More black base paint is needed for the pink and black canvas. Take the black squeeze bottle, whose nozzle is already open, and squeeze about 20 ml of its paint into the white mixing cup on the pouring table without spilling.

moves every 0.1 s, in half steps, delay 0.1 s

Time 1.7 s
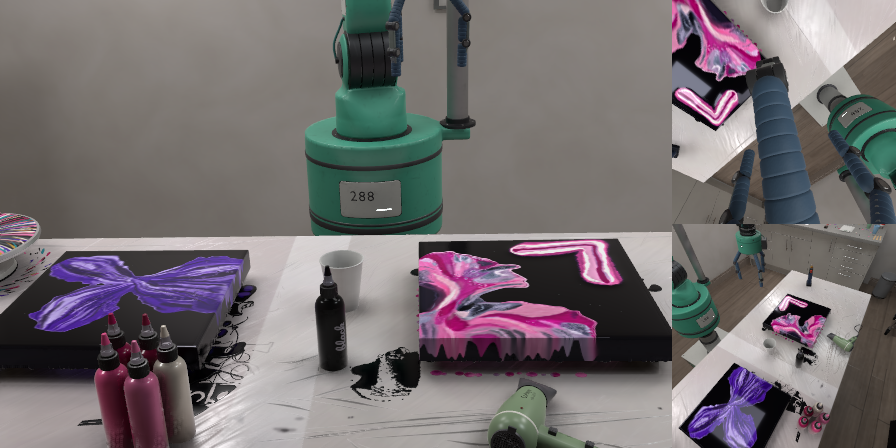C521 R527563597500600500400500509128e511446717

hold
R495508486493496500500
R486520466482490498500
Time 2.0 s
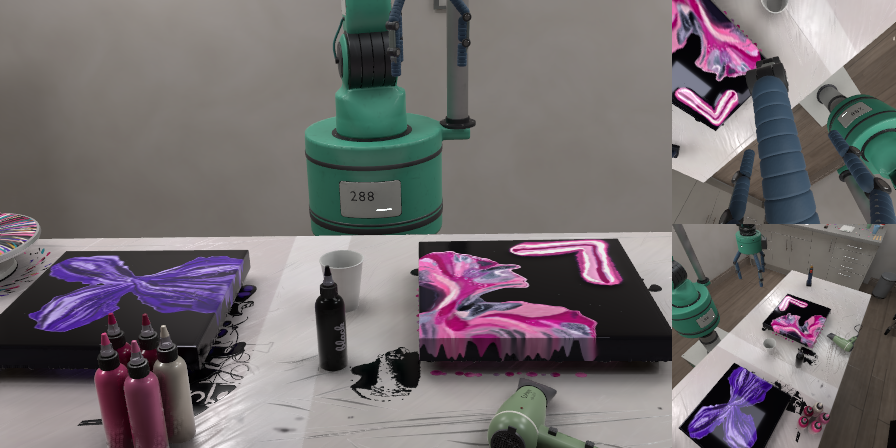C521 R527563597500600499400500509128e511446717

R481530450473484499500
R478532443468482500500
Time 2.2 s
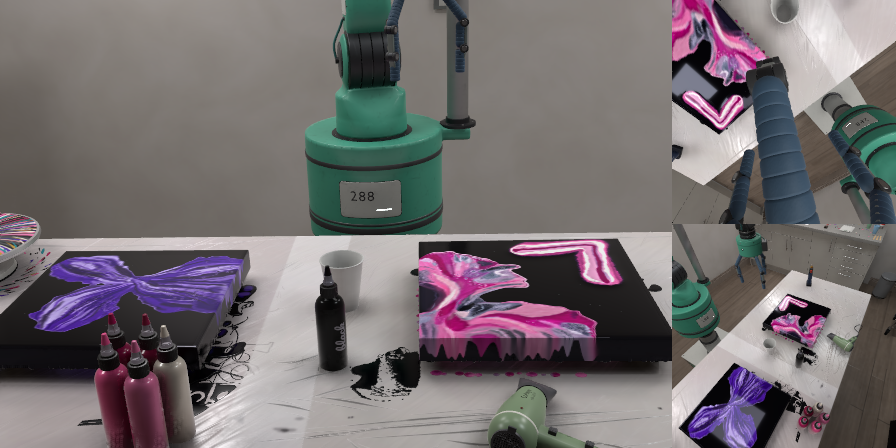C521 R525567591501599489400501503128e511446717

R480534439464480500500
R477536438463480503500
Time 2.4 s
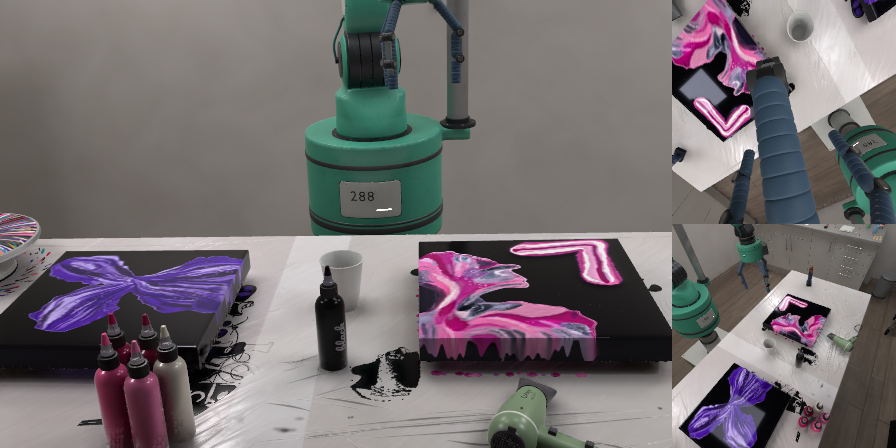C521 R523569586502598481400501497128e510446717

R478534440465480505500
R479534441464482508500
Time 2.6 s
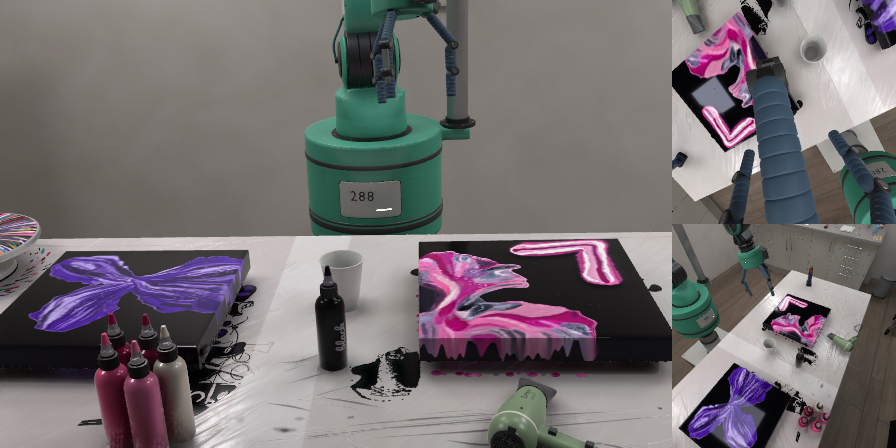C521 R521573580503595469401499490128e510447717

R478534443462482509500
R479536444464480510500
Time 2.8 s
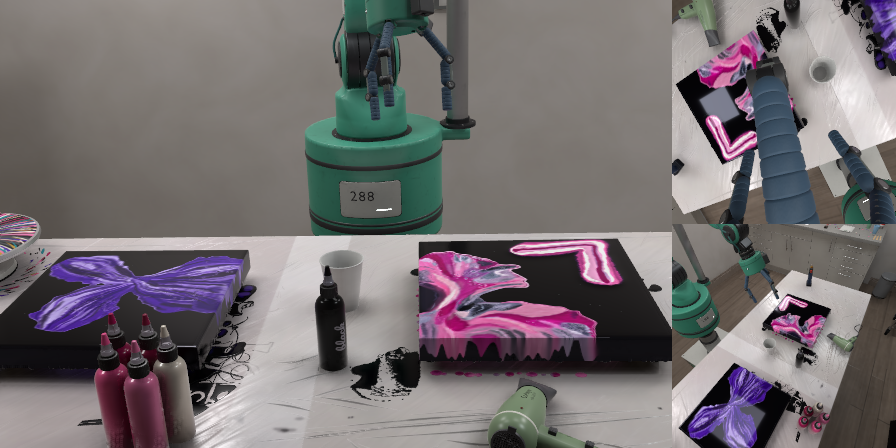C521 R519577573502591458402495483128e510447716

R480536443465482512500
R480538446466482514500
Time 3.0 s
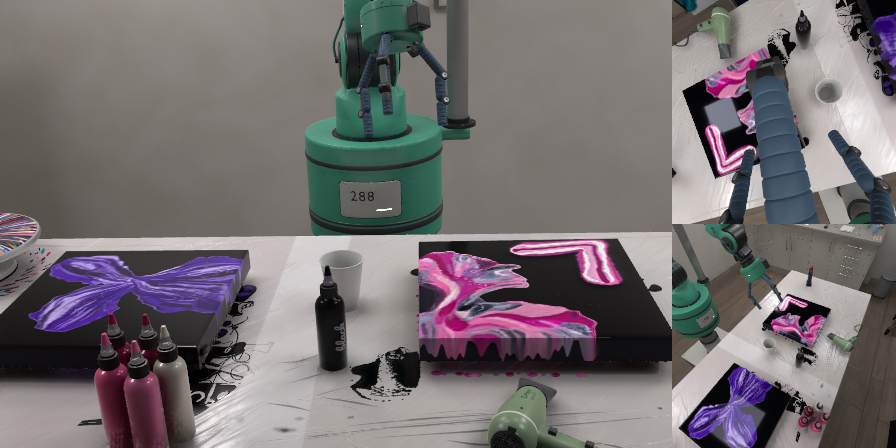C521 R517581567503585447403489477128e510448714

R481538448467482515500
R480538446468484517490
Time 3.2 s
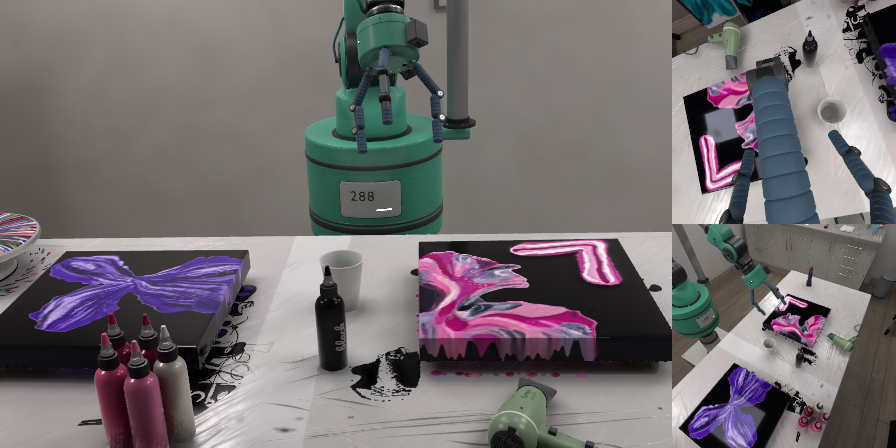C521 R515585562502578438406481472128e509450710

R481540448466484518500
R479540449467484520479
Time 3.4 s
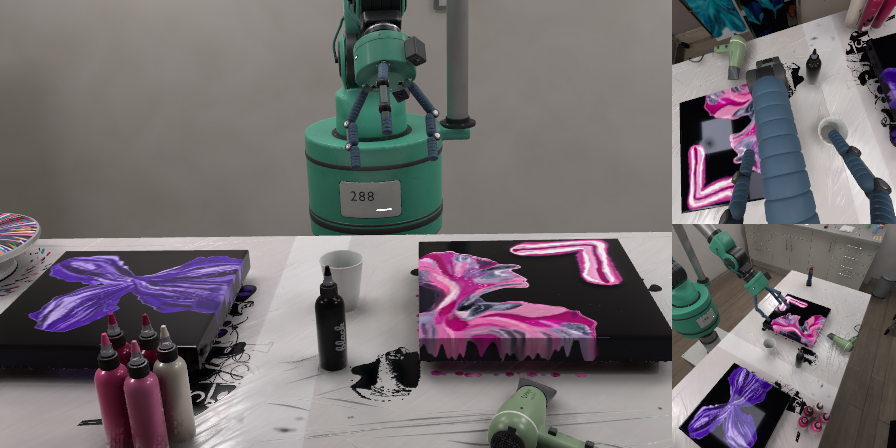C521 R513589556502571430409472469128e509452705

R476540451469486521500
R478542450468486524469
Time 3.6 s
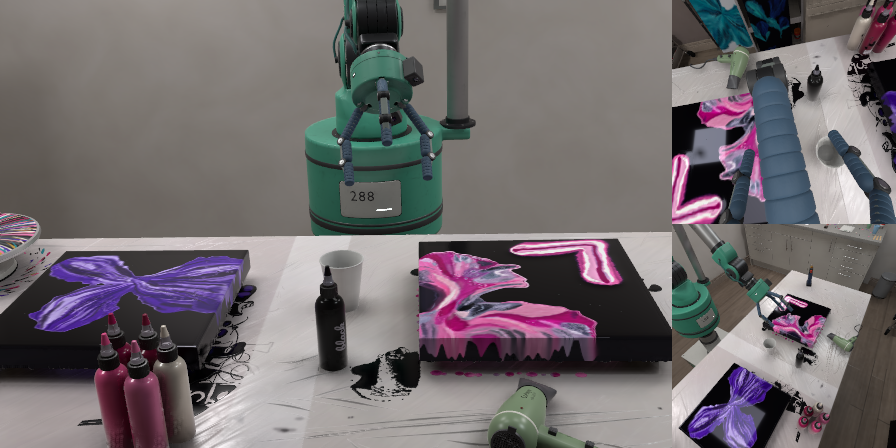C521 R510595549501561421415459468113e509456695

R481546450469492526500
R481546450472500526490
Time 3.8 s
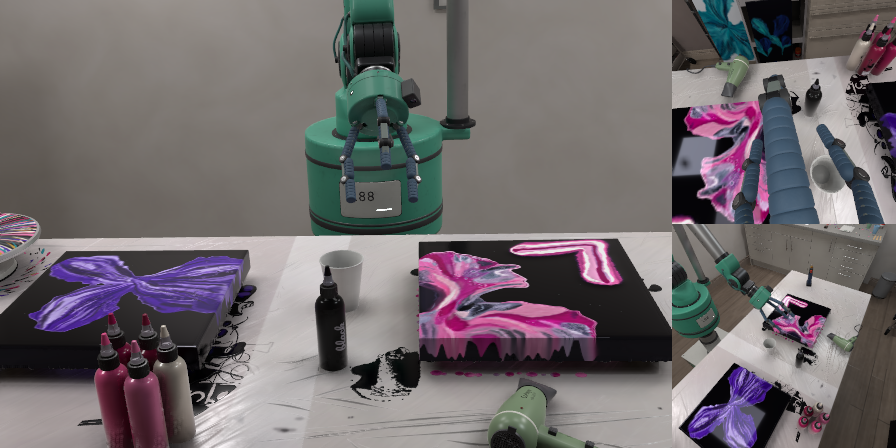C521 R508598545500555416419451468097e509458691

R480546453478512527500e519550404
R476544458482522527500e531550406
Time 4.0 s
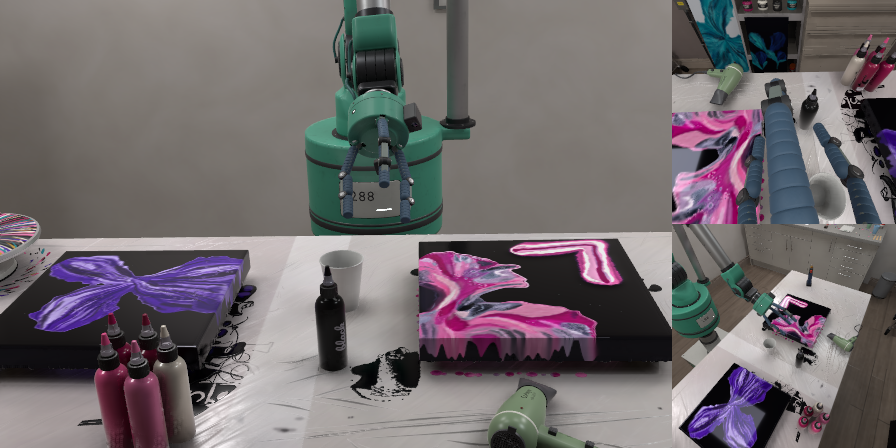C521 R506603540494547412424441474086e509463682

R477546463489526527500e538550414
R477546467499530527500
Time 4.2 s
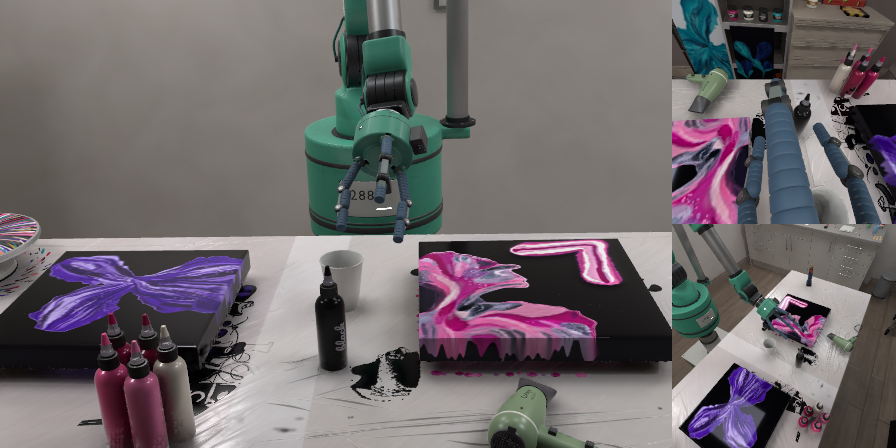C521 R503609535479540411429431485086e513471668

R477548467505532525500
R477552467509532523500
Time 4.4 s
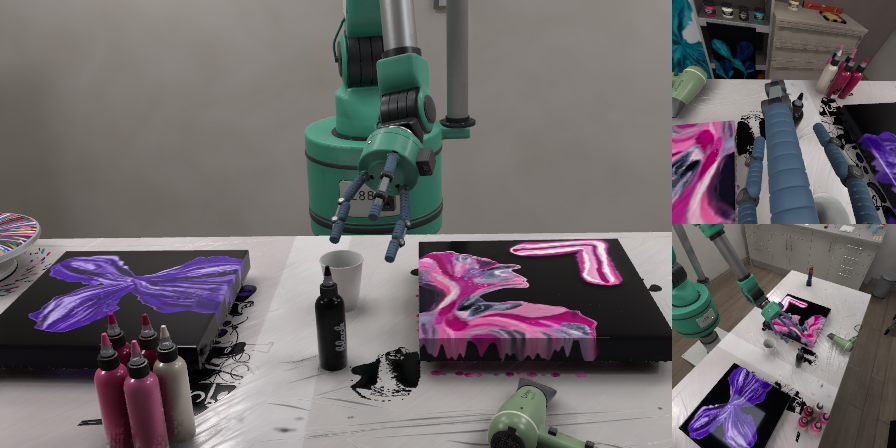C521 R501613532469540413433426490086e515473664

R477554467507526517500
R480550470503520508500
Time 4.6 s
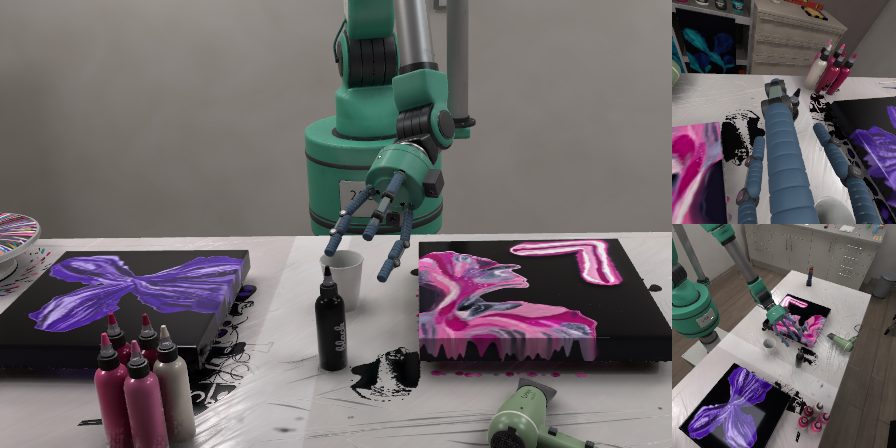C521 R499618528457539419438422495086e520478656

R486536480501514502500
R495516489
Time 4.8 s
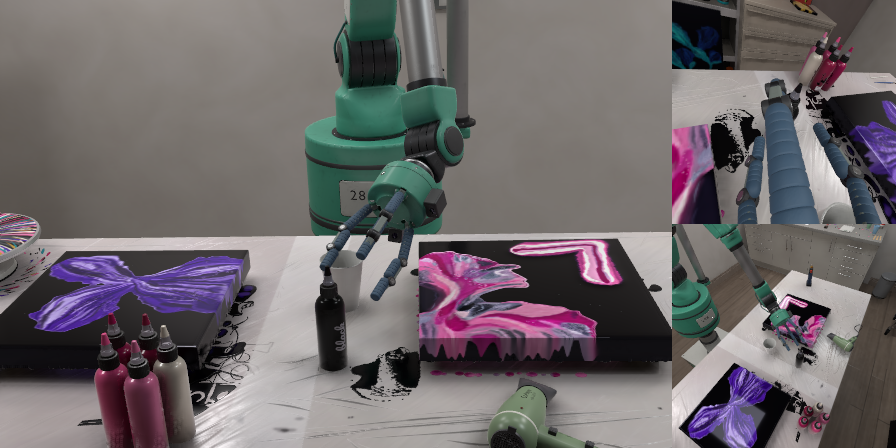C521 R496625525451539423439421498086e522485647

hold
hold
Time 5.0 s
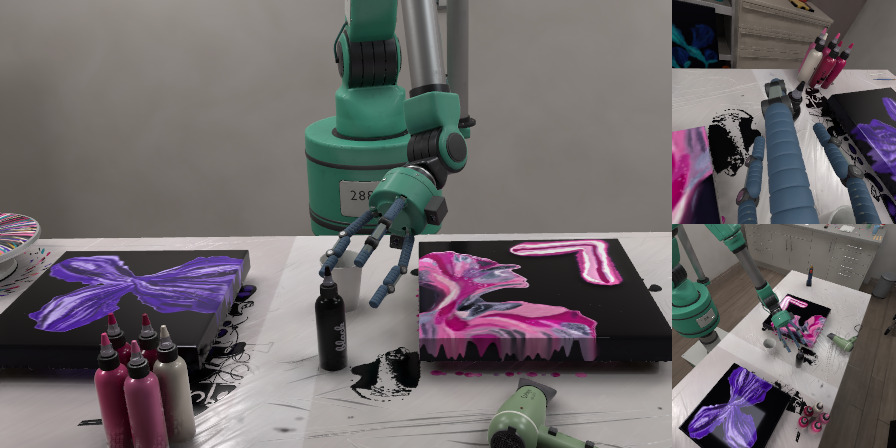C521 R496625525450539423439420499086e523486646

R499502498
R492514491500502500500
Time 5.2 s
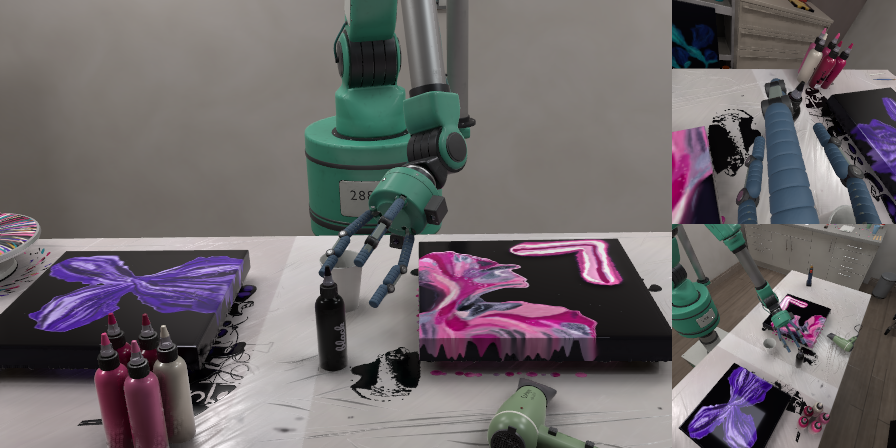C521 R496625525450539423439420499086e523486646

R485530481500506500500
R479544473500506500500
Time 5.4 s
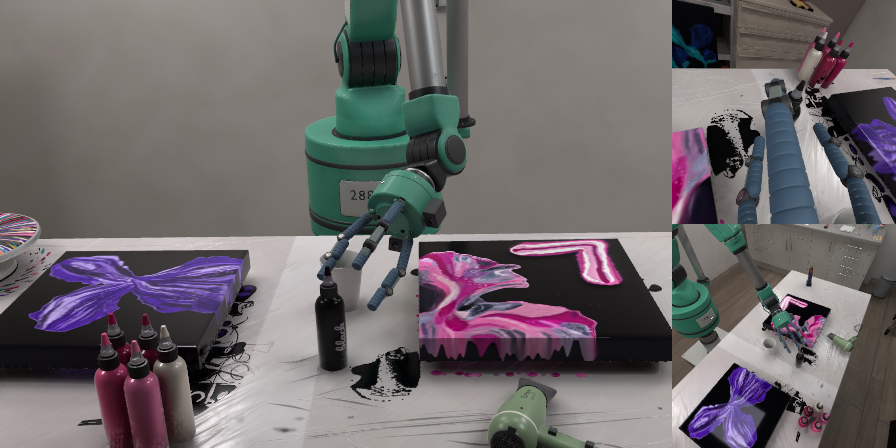C521 R495627523449540423439421499086e523487645

R478546471498504501500
R477548470
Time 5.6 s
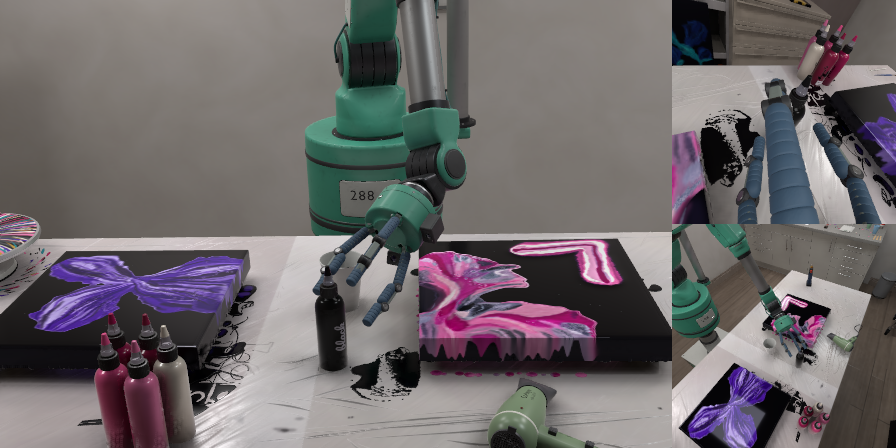C521 R493632520447539425439420501086e522491641

R479546469
R479536473500500500500
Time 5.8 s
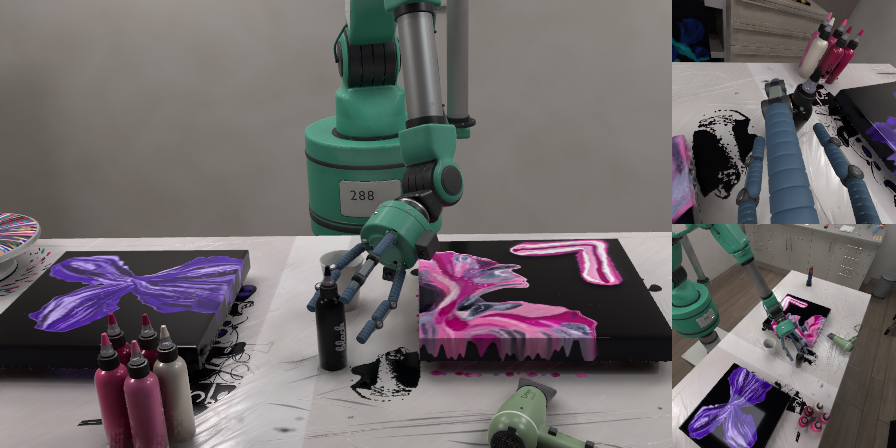C521 R490637517447539425440420501086e522496636

R481528476
R488518479
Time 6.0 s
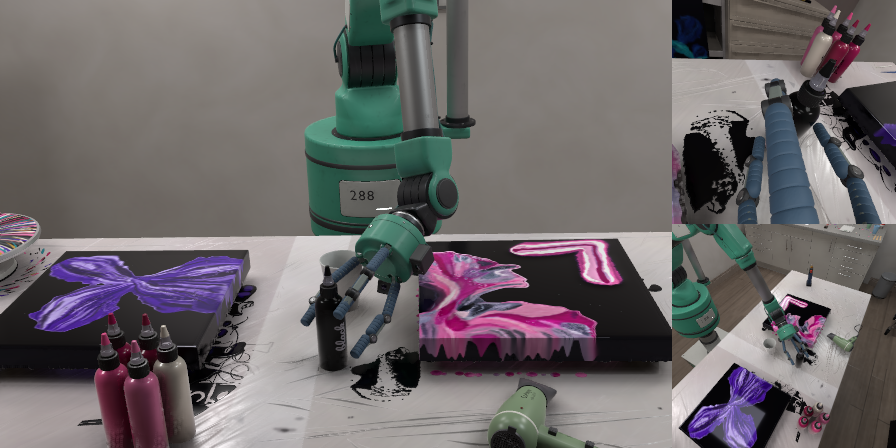C521 R488641514447539425440420501086e521500633

R490512485
hold
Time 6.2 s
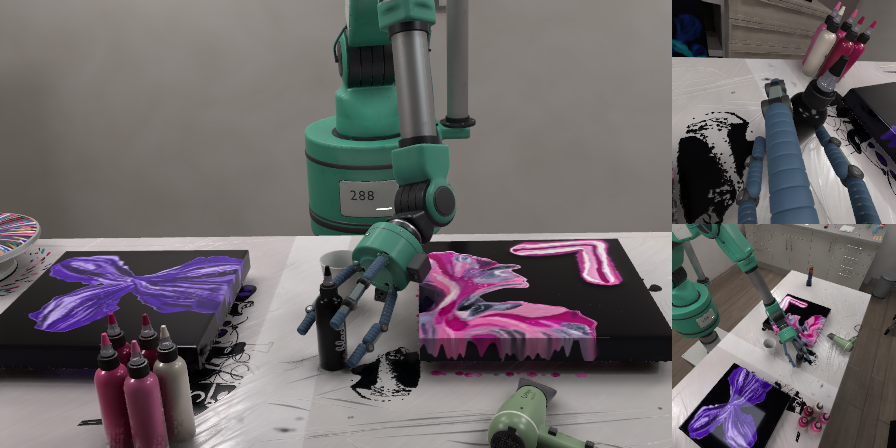C521 R487643512447539425440420501086e520503631

hold
R498500501500500500472
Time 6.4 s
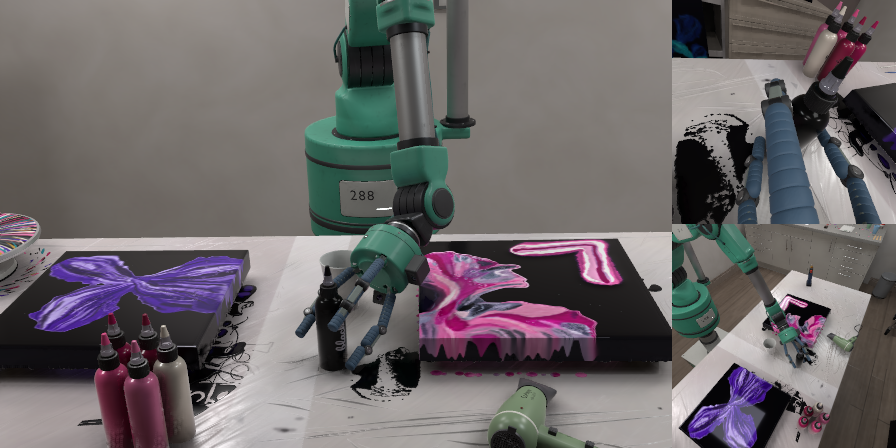C521 R486643511447539425440420501086e519503630

hold
hold
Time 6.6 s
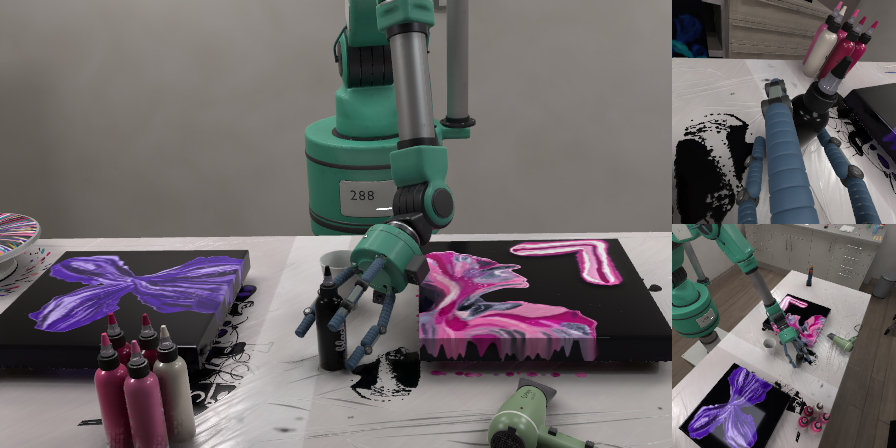C521 R486643511447539425440420501086e519503630

hold
hold
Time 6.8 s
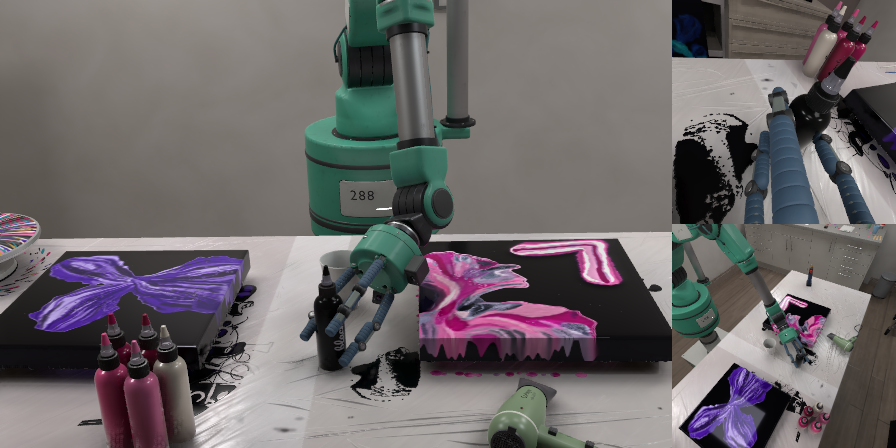C521 R486643511447539425440420501061e519503630

hold
hold
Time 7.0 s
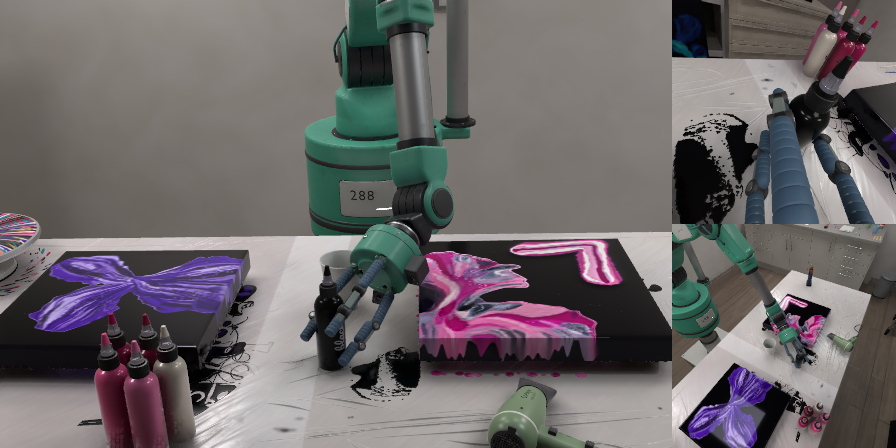C521 R486643511447539425440420501061e519503630

R500498500500500500496
hold
hold
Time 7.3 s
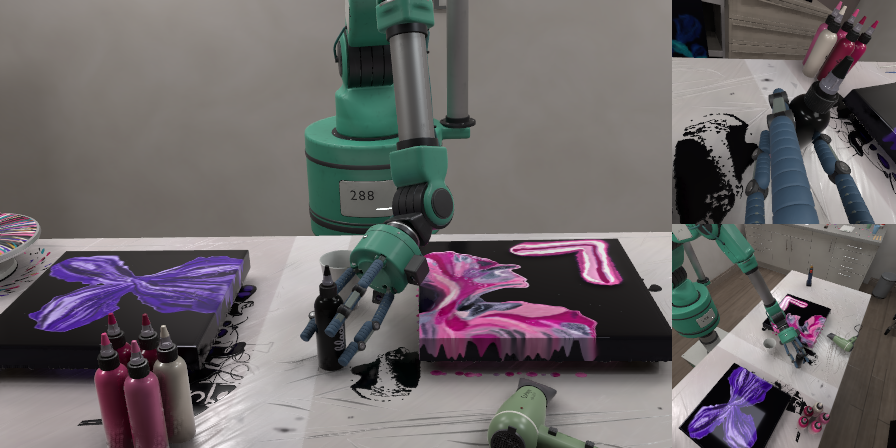C521 R486643511447539425440420501061e519503630

hold
hold
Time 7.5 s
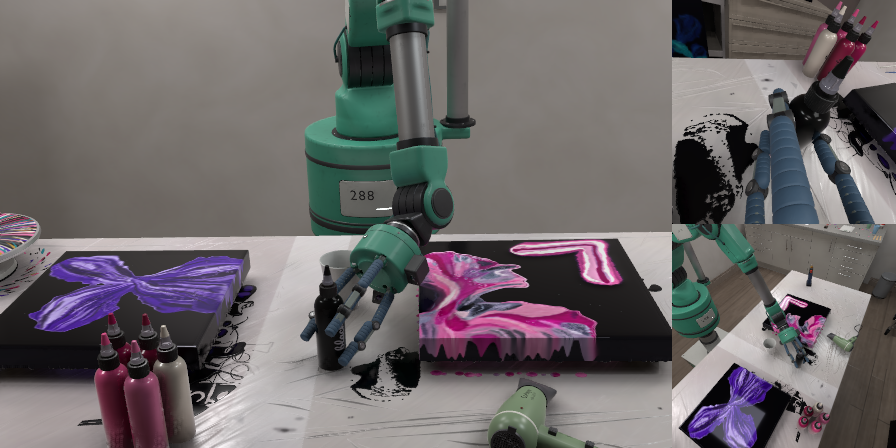C521 R486643511447539425440420501061e519503630

hold
hold
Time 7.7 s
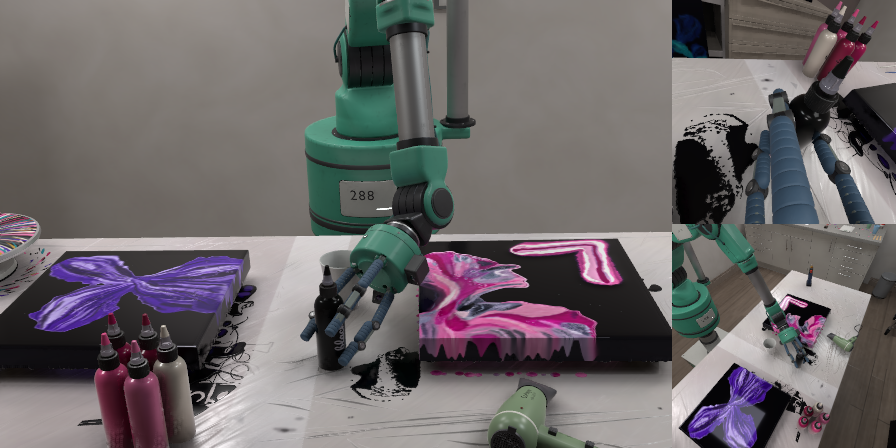C521 R486643511447539425440420501061e519503630

R502470503497500495500
R505442507493502490500
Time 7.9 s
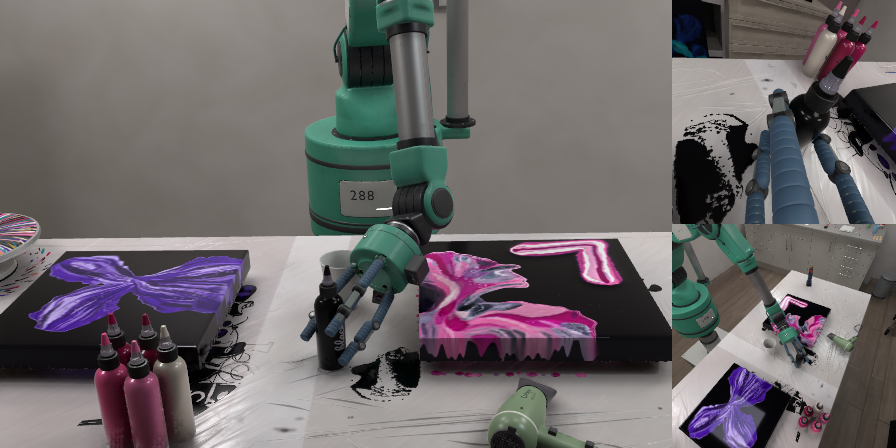C521 R486643511447539425440420501061e519503630

R510428515488502482500
R516438523482502474500
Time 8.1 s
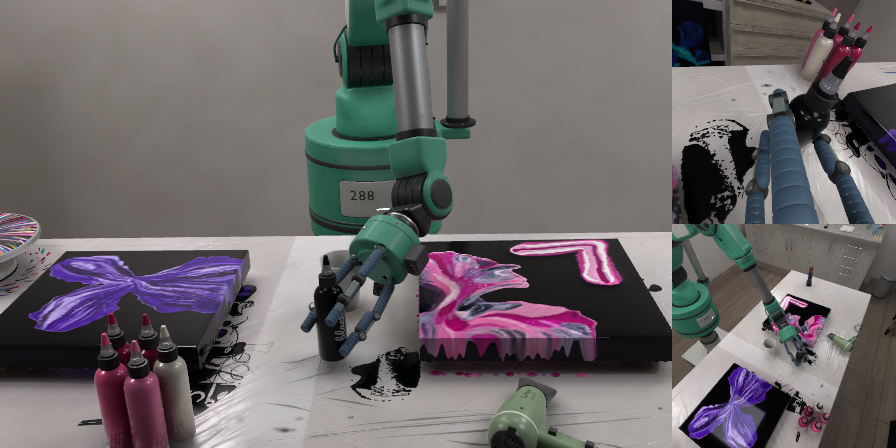C521 R487637512448539424437422504061e519499634

R522446536480498470500
R530452547480492470500
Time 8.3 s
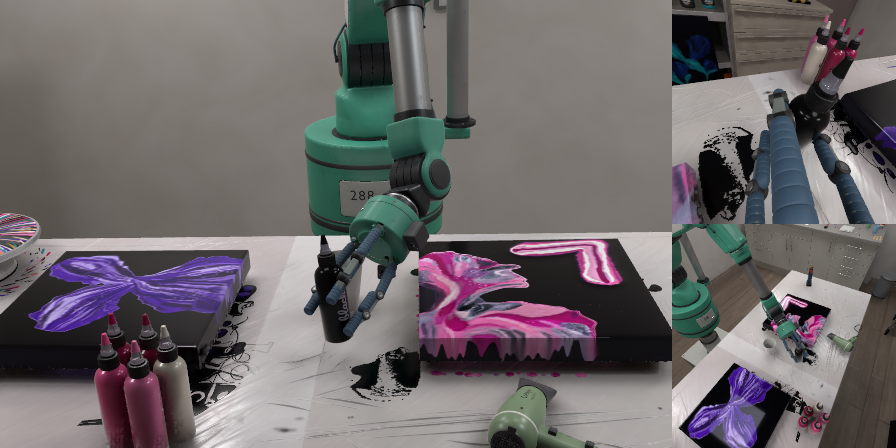C521 R488630514451538422430429509061e518493639

R539466558480488470500
R547476569481484469500
